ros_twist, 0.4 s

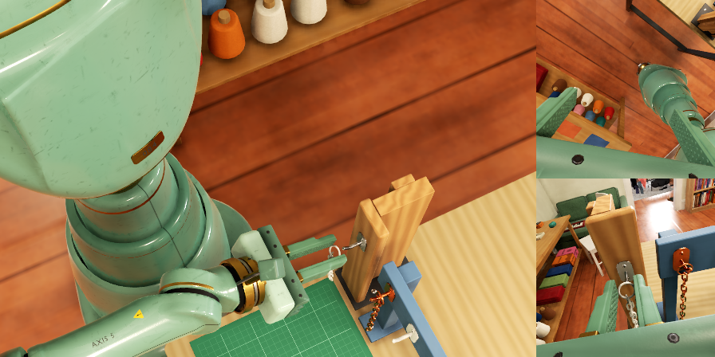R 445 54 255, 33 88 -34, 94 -35 -1, 20. L 291 422 422, 0 0 -100, 0 -100 0, 110. Base. Camera 629 -251 1306, -28 28 -92, 72 69 -1

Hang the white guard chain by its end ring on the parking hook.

right_twist: {linear: {x: 0.017, y: 0.043, z: -0.024}, angular: {x: 0.00, y: 0.00, z: 0.00}}
right_gripper: {position: 0.012}
left_twist: {linear: {x: 0.000, y: 0.000, z: 0.000}, angular: {x: 0.00, y: 0.00, z: 0.00}}
left_gripper: {position: 0.110}
cmd_vel: {linear: {x: 0.000, y: 0.000}, angular: {z: 0.000}}
